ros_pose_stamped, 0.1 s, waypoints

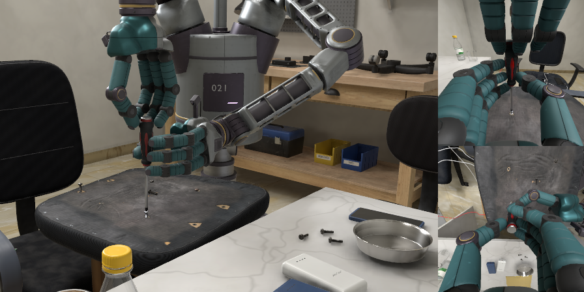R 826 -259 218, 1 1 -100, -73 68 0, 24, tips 0 -26 231, 37 11 232, 0 27 235, -37 23 234. L 827 -239 125, 74 -67 -1, -67 -74 0, 18, tips 0 26 232, 37 -27 235, 0 -21 235, -37 -14 235. Camera 2074 -178 461, -97 8 -25, 8 100 1
right_pose: {position: {x: 0.8257, y: -0.2586, z: 0.2183}, orientation: {x: -0.400, y: 0.916, z: 0.003, w: 0.004}}
right_gripper: {position: 0.0244}
right_thumb: {thumb_x: 0.0000, thumb_y: -0.0260, thumb_z: 0.2307}
right_index: {index_x: 0.0368, index_y: 0.0109, index_z: 0.2320}
right_middle: {middle_x: 0.0000, middle_y: 0.0267, middle_z: 0.2346}
right_ring: {ring_x: -0.0368, ring_y: 0.0228, ring_z: 0.2343}
left_pose: {position: {x: 0.8273, y: -0.2393, z: 0.1248}, orientation: {x: 0.663, y: -0.254, z: 0.658, w: 0.252}}
left_gripper: {position: 0.0182}
left_thumb: {thumb_x: 0.0000, thumb_y: 0.0255, thumb_z: 0.2318}
left_index: {index_x: 0.0368, index_y: -0.0267, index_z: 0.2346}
left_middle: {middle_x: 0.0000, middle_y: -0.0210, middle_z: 0.2355}
left_ring: {ring_x: -0.0368, ring_y: -0.0143, ring_z: 0.2348}

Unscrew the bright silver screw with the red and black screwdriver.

right_pose: {position: {x: 0.8219, y: -0.2548, z: 0.2192}, orientation: {x: -0.201, y: 0.980, z: 0.002, w: 0.000}}
right_gripper: {position: 0.0444}
right_thumb: {thumb_x: 0.0000, thumb_y: -0.0366, thumb_z: 0.2317}
right_index: {index_x: 0.0369, index_y: 0.0299, index_z: 0.2340}
right_middle: {middle_x: 0.0000, middle_y: 0.0367, middle_z: 0.2346}
right_ring: {ring_x: -0.0369, ring_y: 0.0308, ring_z: 0.2343}
left_pose: {position: {x: 0.8275, y: -0.2389, z: 0.1240}, orientation: {x: 0.664, y: -0.253, z: 0.658, w: 0.250}}
left_gripper: {position: 0.0027}
left_thumb: {thumb_x: 0.0000, thumb_y: 0.0215, thumb_z: 0.2303}
left_index: {index_x: 0.0369, index_y: -0.0230, index_z: 0.2335}
left_middle: {middle_x: 0.0000, middle_y: -0.0185, middle_z: 0.2340}
left_ring: {ring_x: -0.0369, ring_y: -0.0125, ring_z: 0.2342}
